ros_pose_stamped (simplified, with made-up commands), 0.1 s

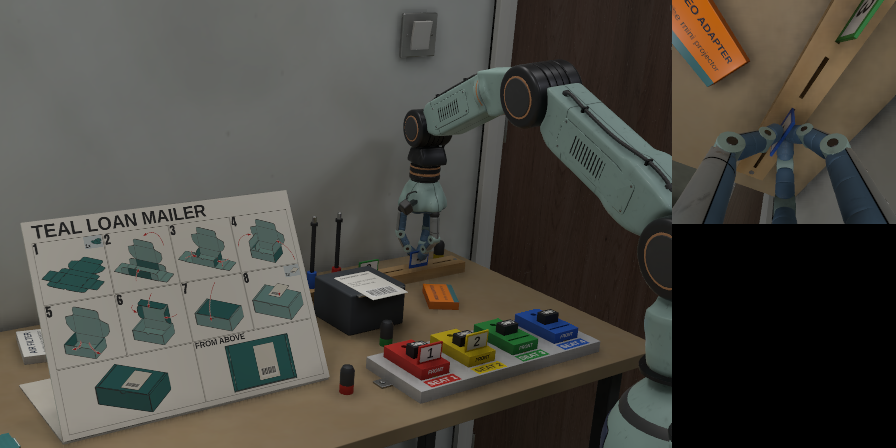R 535 -337 52, -1 0 -100, 90 -43 0, 0, tips 0 -9 146, 6 5 146, -5 5 146. Base. Camera -263 1409 702, 47 -83 -30, -86 -51 5
pose: {position: {x: 0.5348, y: -0.3367, z: 0.0521}, orientation: {x: -0.844, y: -0.536, z: 0.004, w: 0.001}}
gripper: {position: 0.0000}
thumb: {thumb_x: 0.0000, thumb_y: -0.0088, thumb_z: 0.1464}
index: {index_x: 0.0058, index_y: 0.0047, index_z: 0.1459}
middle: {middle_x: -0.0054, middle_y: 0.0047, middle_z: 0.1459}
base: {forward: 0.0000, left: 0.0000, turn_left: 0.000}

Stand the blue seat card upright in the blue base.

pose: {position: {x: 0.5342, y: -0.3368, z: 0.0693}, orientation: {x: -0.844, y: -0.536, z: 0.004, w: 0.000}}
gripper: {position: 0.0087}
thumb: {thumb_x: 0.0000, thumb_y: 0.0068, thumb_z: 0.1376}
index: {index_x: -0.0129, index_y: -0.0074, index_z: 0.1321}
middle: {middle_x: 0.0130, middle_y: -0.0074, middle_z: 0.1323}
base: {forward: 0.0000, left: -0.0001, turn_left: 0.000}
